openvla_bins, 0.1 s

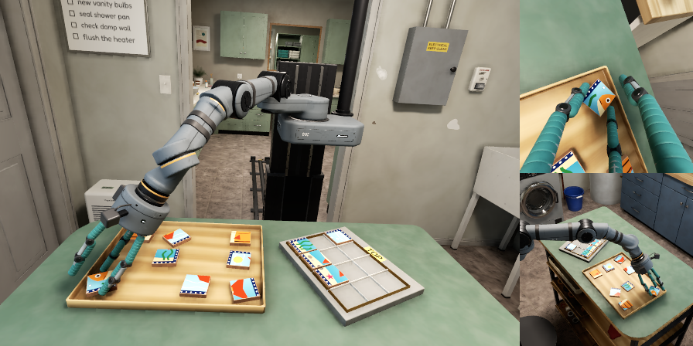R -342 211 590, -58 81 5, -69 -46 -56, 66. Base. Camera 475, 6 -93 -37

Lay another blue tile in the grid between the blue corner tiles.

132 119 125 128 121 126 125 128 128 128
